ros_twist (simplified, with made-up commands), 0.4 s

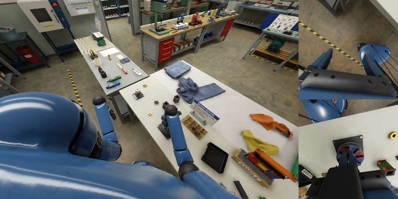R 451 39 121, 0 0 -100, 51 86 0, 8. L 342 495 131, 5 4 -100, -7 -100 -5, 94. Base. Camera 99 30 862, 57 25 -78, 40 -92 0

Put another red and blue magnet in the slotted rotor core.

right_twist: {linear: {x: -0.003, y: 0.001, z: -0.052}, angular: {x: 0.00, y: 0.00, z: 0.00}}
right_gripper: {position: 0.000}
left_twist: {linear: {x: 0.000, y: 0.000, z: 0.000}, angular: {x: 0.00, y: 0.00, z: 0.00}}
left_gripper: {position: 0.094}
cmd_vel: {linear: {x: 0.000, y: 0.000}, angular: {z: 0.000}}
